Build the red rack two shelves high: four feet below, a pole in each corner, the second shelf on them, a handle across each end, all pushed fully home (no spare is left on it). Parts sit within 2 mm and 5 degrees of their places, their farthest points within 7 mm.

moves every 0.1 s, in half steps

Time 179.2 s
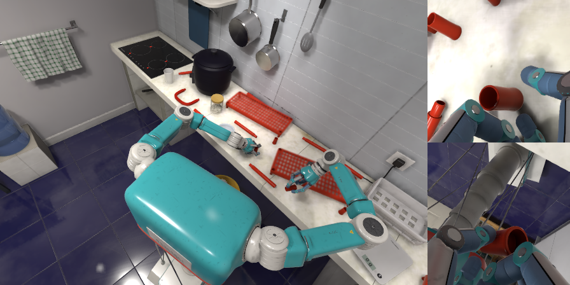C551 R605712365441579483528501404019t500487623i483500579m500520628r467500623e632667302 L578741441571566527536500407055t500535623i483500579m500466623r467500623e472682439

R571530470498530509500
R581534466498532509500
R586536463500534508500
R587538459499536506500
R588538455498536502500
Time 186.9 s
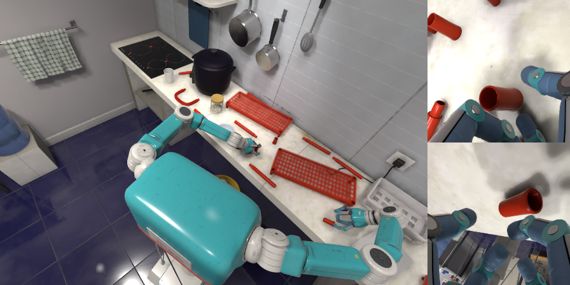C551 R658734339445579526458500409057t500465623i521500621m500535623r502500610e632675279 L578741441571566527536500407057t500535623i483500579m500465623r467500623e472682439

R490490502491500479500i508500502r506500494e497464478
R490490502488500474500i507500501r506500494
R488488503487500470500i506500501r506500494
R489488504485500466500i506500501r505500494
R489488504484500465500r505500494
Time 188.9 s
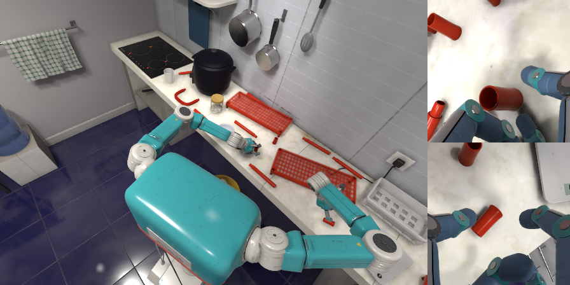C551 R648726342556579475459501409057t500465623i533500623m500535623r518500583e633664288 L578741441571566527536500407057t500535623i483500579m500465623r467500623e472682439

R490506502488500474500r499500498
R492514502491500479500r499500498e500514537
R494520501493500487500r499500498e500510527
R496520501496500493500e500506518
R497512497r500500499
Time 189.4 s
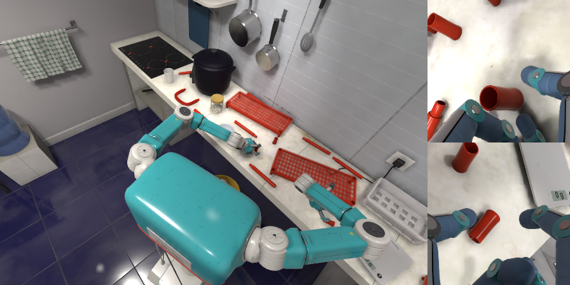C551 R647730343570564468458501409057t500465623i533500623m500535623r517500579e633668297 L578741441571566527536500407057t500535623i483500579m500465623r467500623e472682439

hold
hold
hold
R505514497500504500500
R511532496500508500500
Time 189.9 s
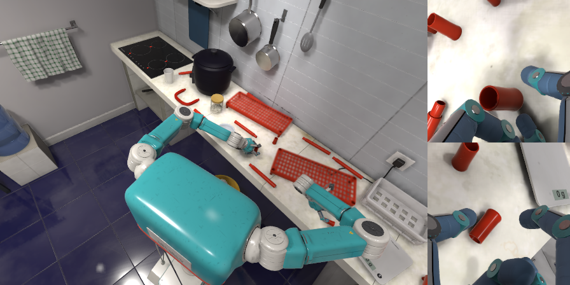C551 R647732343570564468457501410057t500465623i533500623m500535623r517500579e633668298 L578741441571566527536500407057t500535623i483500579m500465623r467500623e472682439

R517548492500510502500
R518554490500510502500
R514548491500508500500
R511536494
R505524495
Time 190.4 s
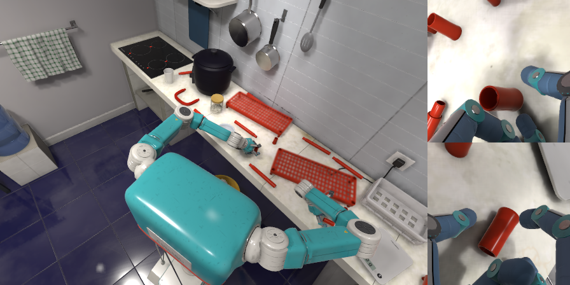C551 R652745341567564462451500413057t500465623i533500623m500535623r517500579e632676299 L578741441571566527536500407057t500535623i483500579m500465623r467500623e472682439

R503516495500500500500
R502508498
hold
hold
hold
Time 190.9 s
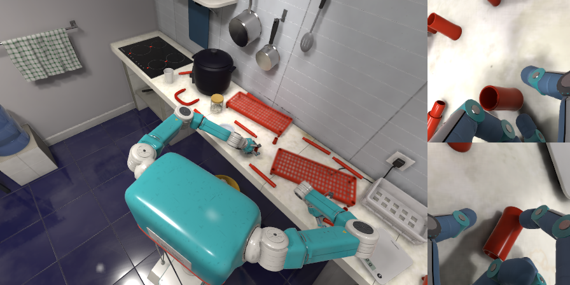C551 R652748341567564462451500413057t500465623i533500623m500535623r517500579e632677300 L578741441571566527536500407057t500535623i483500579m500465623r467500623e472682439

Rt500505502m500496501
hold
Rt500505502
Rt500507501m500496501
Rt500509500m500496501
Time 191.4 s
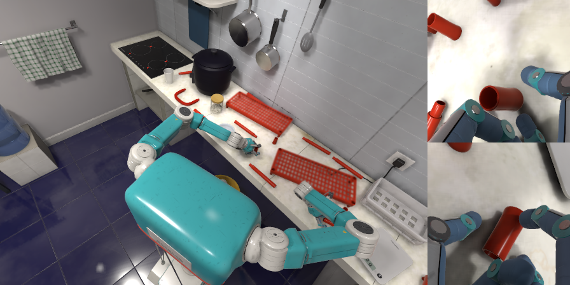C551 R652748341567564462451500413047t500471626i533500623m500531625r517500579e632677300 L578741441571566527536500407057t500535623i483500579m500465623r467500623e472682439

Rt500510499
Rt500511498m500496501
Rt500509498m500496501
Rm500496501
Rm500496501
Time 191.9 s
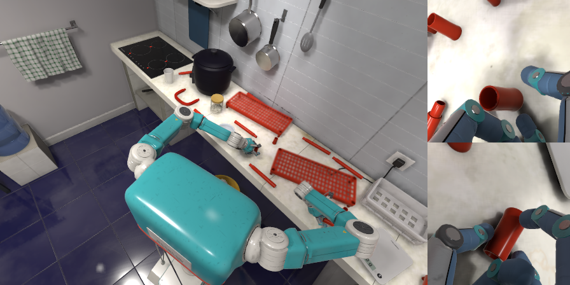C551 R652748341567564462451500413028t500485624i533500623m500527626r517500579e632677300 L578741441571566527536500407057t500535623i483500579m500465623r467500623e472682439

Rm500496501
Rm500495500
Rm500497499
Rm500493498
Rm500493499
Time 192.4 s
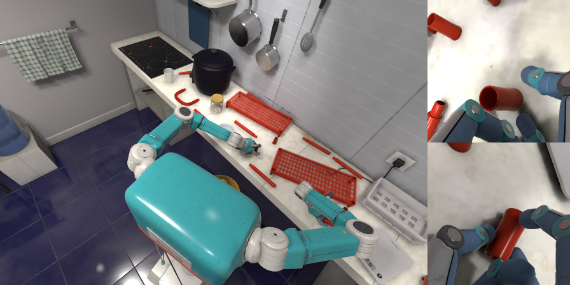C551 R652748341567564462451500413021t500486623i533500623m500521626r517500579e632677300 L578741441571566527536500407057t500535623i483500579m500465623r467500623e472682439

Rm500494499
Rt500501499m500494499
Rt500502499m500493498
Rt500504498
Rt500505498
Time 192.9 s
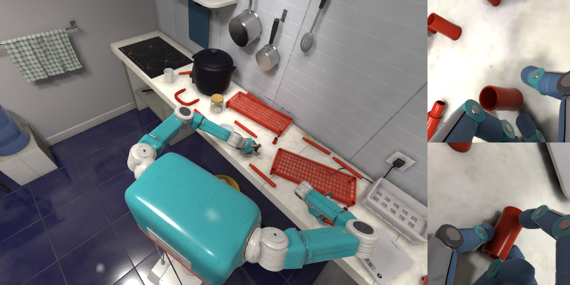C551 R652748341567564462451500413018t500485624i533500623m500517626r517500579e632677300 L578741441571566527536500407057t500535623i483500579m500465623r467500623e472682439

Rt500507497
Rt500508497
hold
hold
R496484499 L495480497
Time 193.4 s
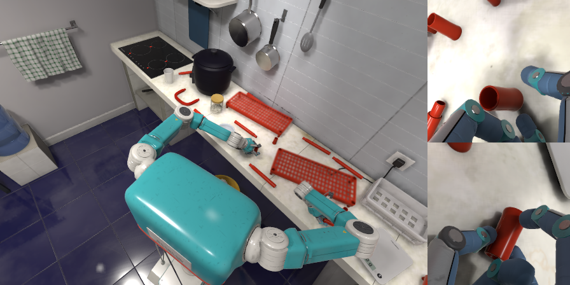C551 R652748341567564462451500413017t500488623i533500623m500519627r517500579e632677300 L578741441571566527536500407057t500535623i483500579m500465623r467500623e472682439

R490468502500500502500 L489462496
R489458504503500505500 L477448497498500502500e482454512
R488456503506500509500 L462444494495498507500
R492462500510502516500 L441444494490496512500
R493472495511502524500 L423450492485494517500
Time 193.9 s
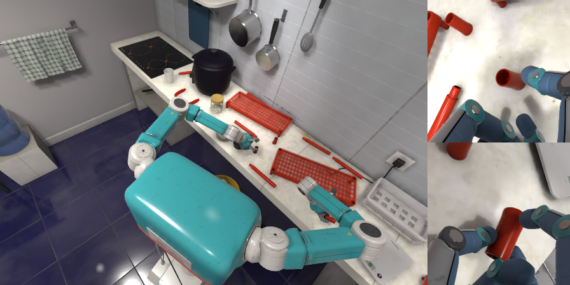C551 R650739342561571465450500413017t500488623i533500623m500519627r517500579e633671296 L569728440567570525537498407057t500535623i483500579m500465623r467500623e465670442

R496480493514502528500 L410454493484490522500
R500486490517502531500 L402458492483490524500
R502490489517500533500 L398462493483490526500
R500490490517500533500 L398462491483490526500
R500490492517502531500 L398462491483490526500
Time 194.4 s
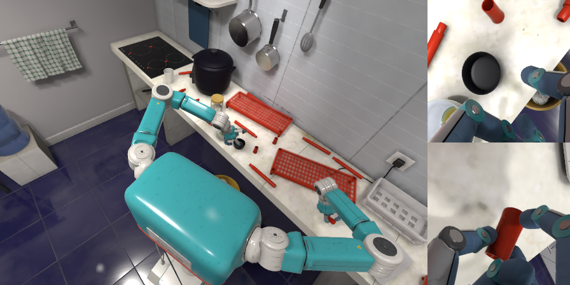C551 R649736340537590477450498414017t500488623i533500623m500519627r517500579e633664283 L542718438547586518546493411057t500535623i483500579m500465623r467500623e448655445

R502490489517502531500 L398462493483488526500e437456493
R502492489517502533500 L398464493485488526500e438458489
R500492490517502533500 L398462493485488528500
R500492490517500533500 L398462493485488528500
R502492489517500533500 L398462493485488528500
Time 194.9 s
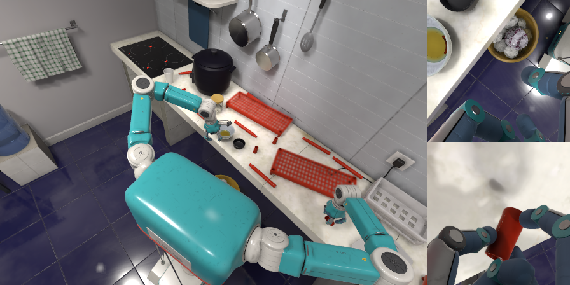C551 R648734338507599493449497414017t500488623i533500623m500519627r517500579e631661273 L513709436523597509557494418057t500535623i483500579m500465623r467500623e430645442

R502492489517502533500 L402466492487488527500
R500492490517502531500 L411468494489488525500
R500494490517502531500 L427472495492490520500
R500494492517502533500 L446478497495494515500
R502494491517500533500 L471488498496498509500
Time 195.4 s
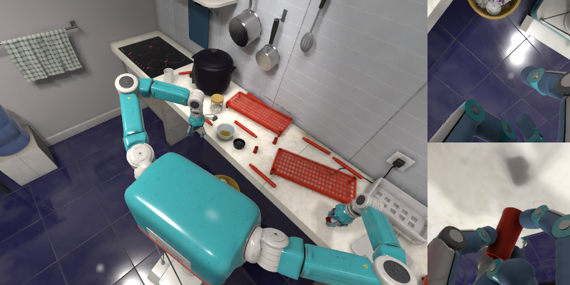C551 R648733336476597509449496414017t500488623i533500623m500519627r517500579e630661268 L491702435502600502565500424057t500535623i483500579m500465623r467500623e417641437

R502494489517500533500
R500496490517502533500
R500496490515502532500
R500498492517502531500
R500502492516502529500
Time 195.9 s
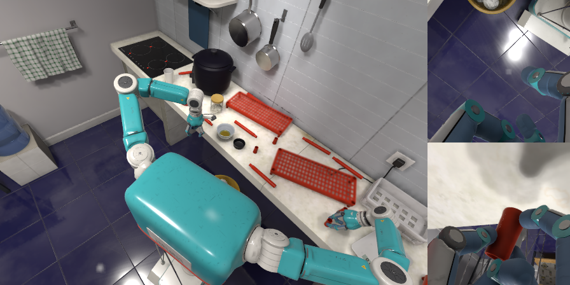C551 R648732334451584523450494414017t500488623i533500623m500519627r517500579e630666268 L490701435501600501565500424057t500535623i483500579m500465623r467500623e417641437

R500512492513500524500
R499522494508500519500
R497526497504500511500
R500524498503500505500e503514512
R500514498
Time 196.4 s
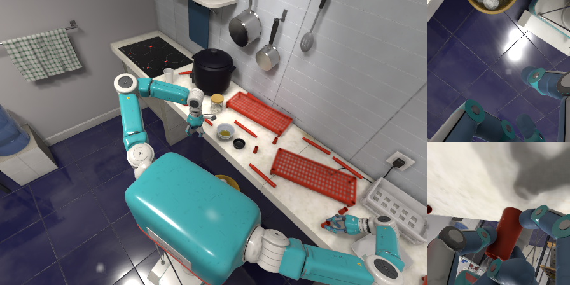C551 R648738333437571531451494413017t500488623i533500623m500519627r517500579e631673272 L490701435501600501565500424057t500535623i483500579m500465623r467500623e417641437

hold
hold
hold
R497500497500500498500
R495502495498500498500
R492504493497500497500
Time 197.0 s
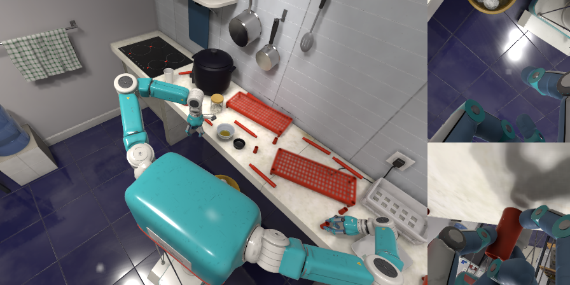C551 R647739333437572530451493413017t500488623i533500623m500519627r517500579e631673271 L490701435501600501565500424057t500535623i483500579m500465623r467500623e417641437

R492508493497500497500
R495508495497500497500
R497506497
hold
hold
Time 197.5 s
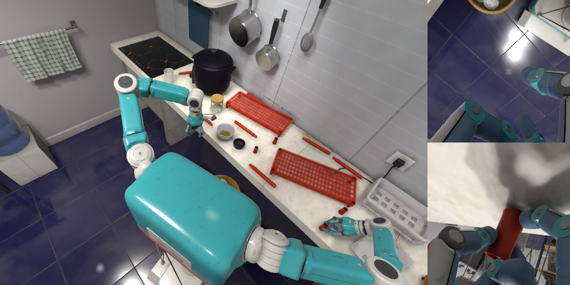C551 R647741332439574529451493413017t500488623i533500623m500519627r517500579e631672270 L490701435501600501565500424057t500535623i483500579m500465623r467500623e417641437

hold
R498498500
R498500500502500500500
hold
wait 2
R500498498500500502500
